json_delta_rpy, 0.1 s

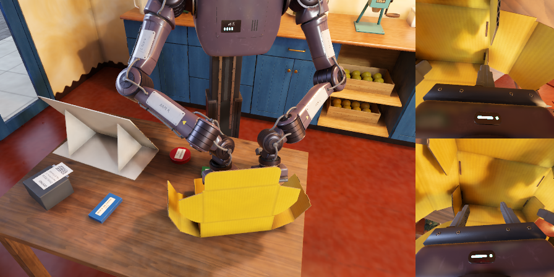R 487 -104 93, 21 3 -98, -23 97 -3, 72. L 490 53 80, 39 -1 -92, 1 100 0, 0. Base. Camera 1071 -226 844, -77 10 -63, 12 99 1

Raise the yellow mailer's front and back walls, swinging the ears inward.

{"right": {"position": {"x": -4.7, "y": -2.8, "z": 6.8}, "rotation": {"roll": -0.5, "pitch": 0.5, "yaw": 3.9}, "grip": 0.49}, "left": {"grip": 0.01}}
